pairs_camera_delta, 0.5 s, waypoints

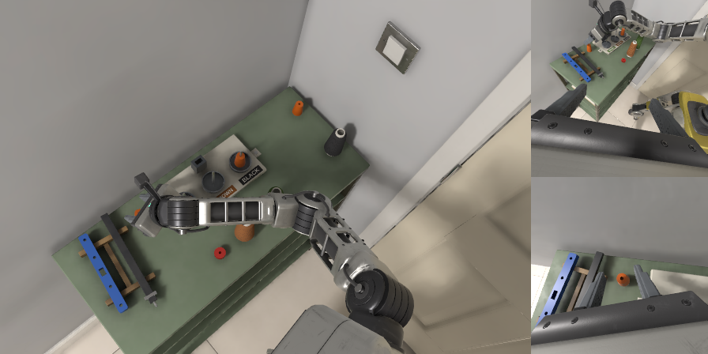R -300 74 1149, -64 1 77, 47 -79 40, 50. L -240 375 799, 23 -41 88, 94 33 -9, 110. Camera 1179, 10 -40 -91

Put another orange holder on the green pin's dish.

R: position x=-4 y=+18 z=+40 rotation rx=+0.0 ry=-0.1 rz=+0.0 | L: position x=+0 y=+0 z=+0 rotation rx=+0.0 ry=+0.0 rz=-0.1
